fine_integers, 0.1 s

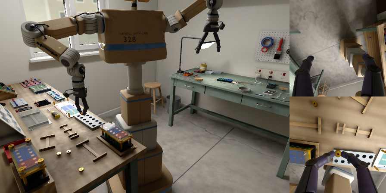R 205 -388 930, 0 1 -100, -90 -44 0, 13, tips 0 -14 146, 0 15 146. L 362 303 1242, 0 0 -100, 0 -100 0, 126, tips 0 75 146, 0 -74 147. Base. Camera 1157 -441 1371, -85 38 -36, 41 91 0
20547,-38762,93020,-26617,16578,15,1263,0,-1442,14559,0,1482,14602,36156,30297,124236,-31413,-16,26,12610,0,7456,14602,0,-7403,14656,0,0,0

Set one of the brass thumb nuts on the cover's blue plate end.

22584,-37146,93070,-29453,10962,-28,25,0,-679,14307,0,279,14162,36261,30319,124213,-31425,-18,34,12610,0,7456,14602,0,-7403,14656,-6,-5,-1
